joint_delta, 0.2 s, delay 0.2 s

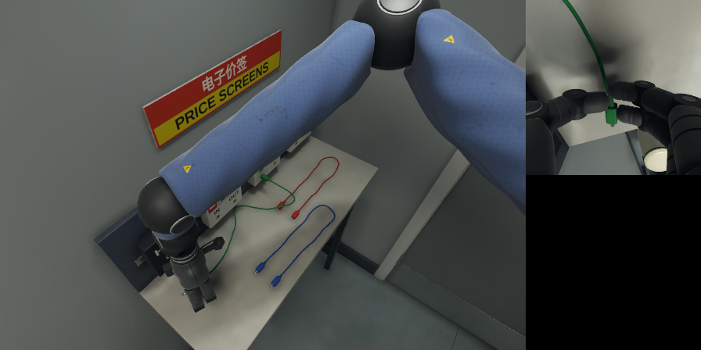R joints 109 18 -122 103 -61 11 11, 740 -22 868, 0 1 -100, -95 30 0, 3, tips 0 -16 159, 15 4 159, -15 14 161. Torso joints 660. Camera 428 76 1597, 46 -48 -75, -73 -68 0

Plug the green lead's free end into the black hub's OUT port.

R492517543501456496754497t500507495i500495497m500492496
